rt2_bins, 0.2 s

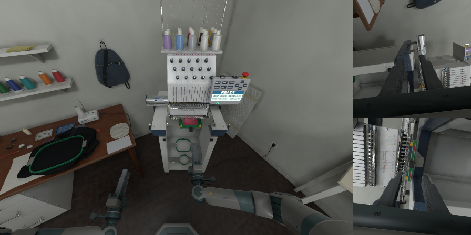R 570 -112 178, 100 0 -1, -1 0 -100, 44. L 422 289 164, 100 0 0, 0 1 100, 35. Base. Head 0 43. Camera 136 1 868, 73 0 -68, 0 -100 0

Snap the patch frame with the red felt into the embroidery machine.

0 123 128 128 128 128 128 166 128 128 128 128 128 128 186 128 128 128 128 128
